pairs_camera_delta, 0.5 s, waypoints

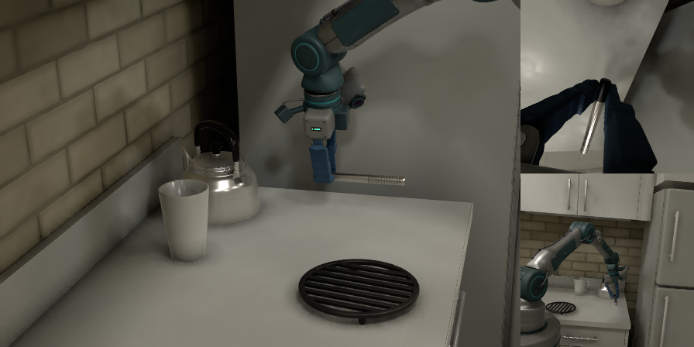R 123 -2 1611, 9 85 52, 26 -52 81, 15. Camera 625, -3 -94 -34

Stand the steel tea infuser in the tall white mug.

position x=-101 y=-71 z=-93 rotation rx=-11.3 ry=-20.9 rz=+24.7 grip=-7
